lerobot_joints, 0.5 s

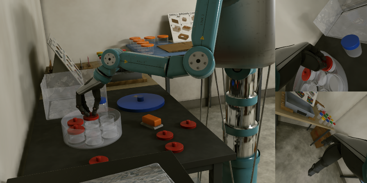R joints -22 44 23 112 49 -59 0, 356 -466 942, 0 0 -100, 100 0 0, 96, tips 15 -12 123, 21 106 124, 4 106 125. L joints -4 20 20 99 13 -62 14, 398 470 863, 0 0 -100, -89 -46 0, 6, tips 15 -35 125, 24 -56 126, 7 -56 125. Torso joints 425. Base. Camera -342 1220 1262, 55 -78 -31, -83 -56 -6
{"right_j1.pos": -22.4, "right_j2.pos": 44.3, "right_j3.pos": 23.1, "right_j4.pos": 111.9, "right_j5.pos": 48.8, "right_j6.pos": -59.1, "right_j7.pos": 0.0, "right_grip.pos": 100, "right_thumb_x.pos": 15.0, "right_thumb_y.pos": -12.0, "right_thumb_z.pos": 123.1, "right_index_x.pos": 21.2, "right_index_y.pos": 105.6, "right_index_z.pos": 124.3, "right_middle_x.pos": 4.0, "right_middle_y.pos": 106.3, "right_middle_z.pos": 125.3, "left_j1.pos": -4.0, "left_j2.pos": 19.7, "left_j3.pos": 19.8, "left_j4.pos": 99.2, "left_j5.pos": 12.8, "left_j6.pos": -62.4, "left_j7.pos": 13.8, "left_grip.pos": 6, "left_thumb_x.pos": 14.9, "left_thumb_y.pos": -35.1, "left_thumb_z.pos": 124.6, "left_index_x.pos": 24.1, "left_index_y.pos": -56.3, "left_index_z.pos": 125.5, "left_middle_x.pos": 6.6, "left_middle_y.pos": -55.5, "left_middle_z.pos": 125.4, "t1.pos": 425.1, "forward.pos": 0.0, "left.pos": 0.0, "turn_left.pos": 0.0}

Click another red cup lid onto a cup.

{"right_j1.pos": -22.4, "right_j2.pos": 44.3, "right_j3.pos": 23.1, "right_j4.pos": 111.9, "right_j5.pos": 48.8, "right_j6.pos": -59.1, "right_j7.pos": 0.0, "right_grip.pos": 100, "right_thumb_x.pos": 15.0, "right_thumb_y.pos": -12.0, "right_thumb_z.pos": 123.1, "right_index_x.pos": 21.2, "right_index_y.pos": 105.6, "right_index_z.pos": 124.3, "right_middle_x.pos": 4.0, "right_middle_y.pos": 106.3, "right_middle_z.pos": 125.3, "left_j1.pos": -4.6, "left_j2.pos": 20.6, "left_j3.pos": 20.7, "left_j4.pos": 102.1, "left_j5.pos": 13.9, "left_j6.pos": -65.2, "left_j7.pos": 13.9, "left_grip.pos": 23, "left_thumb_x.pos": 14.8, "left_thumb_y.pos": -26.2, "left_thumb_z.pos": 124.7, "left_index_x.pos": 23.6, "left_index_y.pos": -67.3, "left_index_z.pos": 125.6, "left_middle_x.pos": 6.5, "left_middle_y.pos": -67.1, "left_middle_z.pos": 125.4, "t1.pos": 425.2, "forward.pos": 0.0, "left.pos": 0.0, "turn_left.pos": 0.0}
